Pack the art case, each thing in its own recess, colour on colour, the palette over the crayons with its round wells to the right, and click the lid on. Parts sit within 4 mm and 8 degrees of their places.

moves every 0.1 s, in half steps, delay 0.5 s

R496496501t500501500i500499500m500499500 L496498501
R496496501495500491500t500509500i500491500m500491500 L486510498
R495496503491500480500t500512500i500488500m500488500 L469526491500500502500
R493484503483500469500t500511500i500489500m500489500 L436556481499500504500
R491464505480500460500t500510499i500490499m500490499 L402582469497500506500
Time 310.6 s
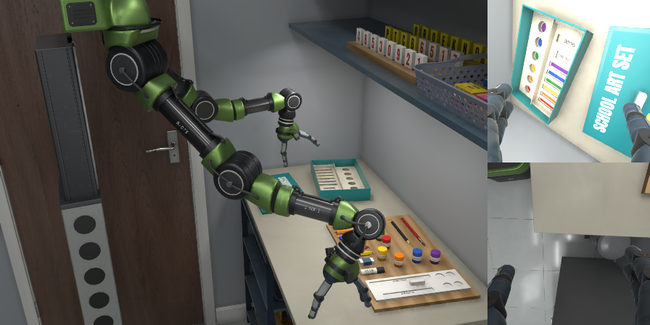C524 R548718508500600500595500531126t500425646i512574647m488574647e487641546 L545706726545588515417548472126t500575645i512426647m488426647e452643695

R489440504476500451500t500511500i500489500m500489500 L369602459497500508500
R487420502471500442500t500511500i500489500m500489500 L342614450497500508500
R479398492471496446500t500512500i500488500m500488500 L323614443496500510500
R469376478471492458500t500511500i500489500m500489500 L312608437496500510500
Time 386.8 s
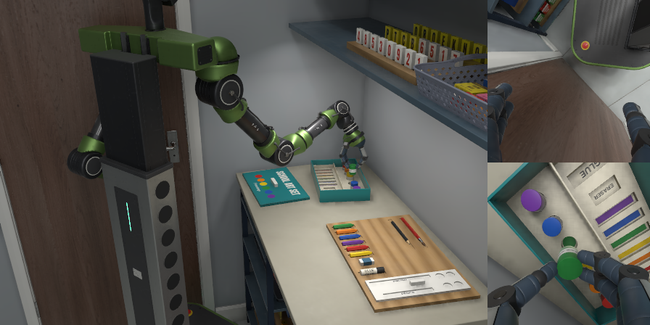C524 R600726737502600500413501550021t500480645i512519647m488518647e519687692 L394772732513598516438521424126t500575645i512426647m488426647e347685673

R496534499
R496520499
R491512498500500500500
R496506499500500508500
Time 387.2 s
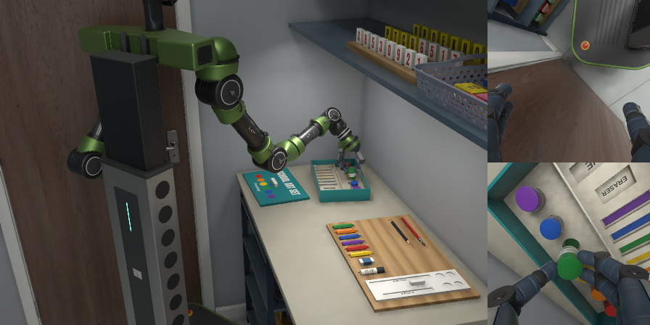C524 R599731736515599501414513550021t500480645i512519647m488518647e512693689 L394772732513598516438521424126t500575645i512426647m488426647e347685673

R501506499499500516500
R508508497500500524500
R513510498500500527500
R511512499501500525500
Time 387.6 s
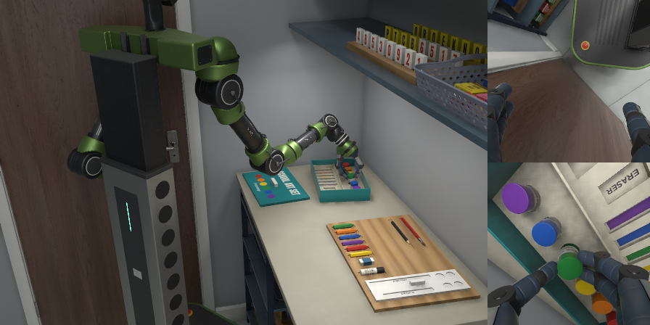C524 R599737737518598501415515550021t500480645i512519647m488518647e510695687 L394772732513598516438521424126t500575645i512426647m488426647e347685673

R508512500501500520500
hold
hold
R499502499500500503500
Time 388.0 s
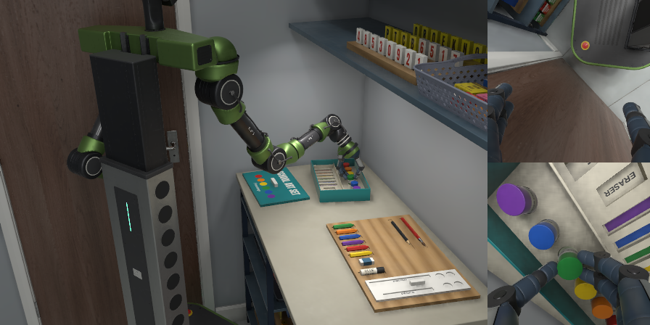C524 R599738736511599501414509550021t500480645i512519647m488518647e512693688 L394772732513598516438521424126t500575645i512426647m488426647e347685673

hold
Rm500491497
hold
Rt500507498i500493498m500494498
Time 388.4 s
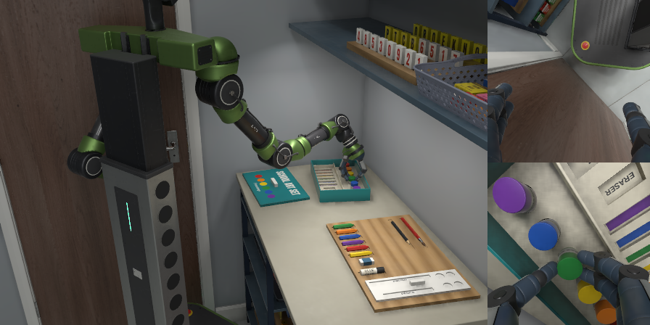C524 R600740736500600501413500549021t500480645i512518647m488518647e517689690 L394772732513598516438521424126t500575645i512426647m488426647e347685673

Rt500502499i500498499m500498499
Rt500499500i500501500m500501500
Rt500498500i500502500m500502500
Rt500498500i500503500m500503500
hold
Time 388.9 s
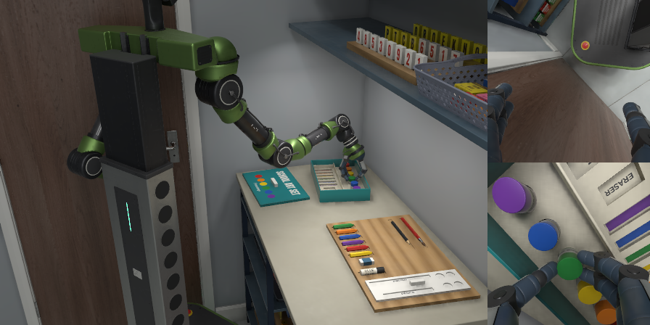C524 R600740736499600501413499549022t500479645i512519646m488518646e518688690 L394772732513598516438521424126t500575645i512426647m488426647e347685673

R499496499t500499500
R497476497503500497500i500501500m500502500
R498456496504502493500i500501500
R499442489511518485500
R501442484517536478500
R502454480524560476500
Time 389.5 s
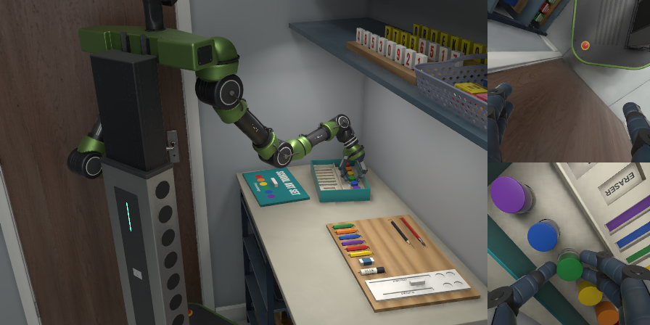C524 R600741736499600501413499549027t500477645i512522647m488521646e518689690 L394772732513598516438521424126t500575645i512426647m488426647e347685673

R503464479528576474500
R503474476534588477500
R503480476540590477500
R503484473546590479500
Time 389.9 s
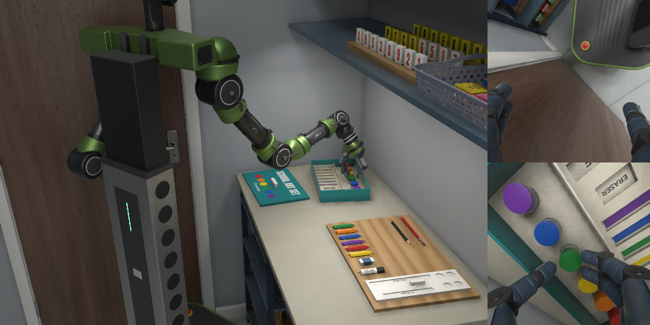C524 R600735736504600504415501553029t500477645i512523647m488522647e517690689 L394772732513598516438521424126t500575645i512426647m488426647e347685673

R503486473548588479500
R504488471554586482500
R504490471556586486500
R506492470559584491500
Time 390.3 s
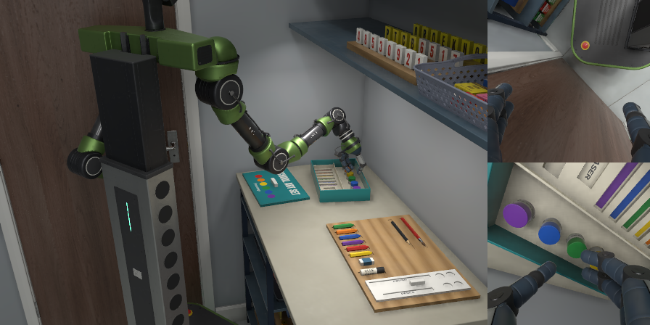C524 R601729733520597515441500581029t500477645i512523647m488523647e514693687 L394772732513598516438521424126t500575645i512426647m488426647e347685673

R508494470561584495500
R508496470561582501500
R507498468564582507500
R507496468563582514500
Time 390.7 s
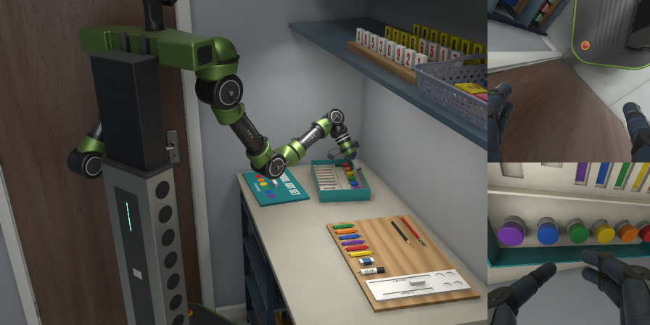C524 R602727729540588525482481596029t500477645i512523647m488523647e511696683 L394772732513598516438521424126t500575645i512426647m488426647e347685673

R507498468562582521500
R508498470559580527500
R510498468560580529500
R510498468558578531500
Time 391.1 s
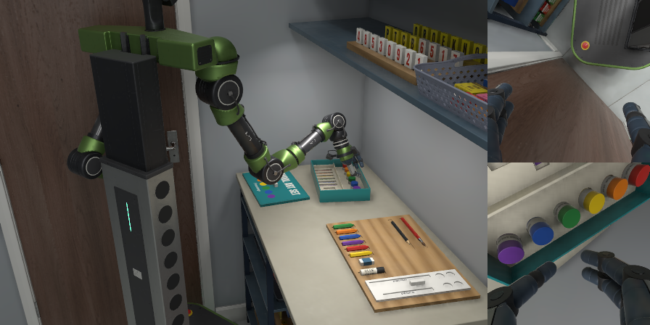C524 R604726725555578531522451584029t500477645i512523647m488523647e509699678 L394772732513598516438521424126t500575645i512426647m488426647e347685673

R510498468558578531500
R510500468557578532500
R508500470556580537500
R508500470553580540500
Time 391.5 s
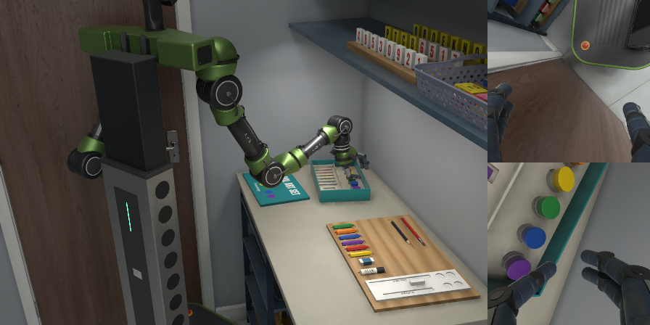C524 R605726721561573531557433547029t500477645i512523647m488523647e509699674 L394772732513598516438521424126t500575645i512426647m488426647e347685673

R510500471549582544500
R511500473542582549500
R510500474534580552500
R510502480516570563500
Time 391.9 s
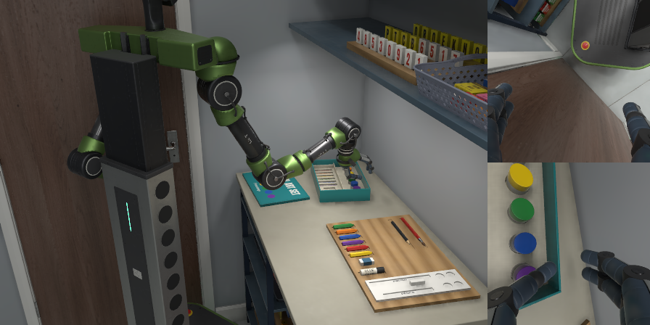C524 R607726716561574528578437499029t500477645i512523647m488523647e511700670 L394772732513598516438521424126t500575645i512426647m488426647e347685673

R511500485499558572500
R509500490487546577500
R510500492480536576500
R505502494479526562500
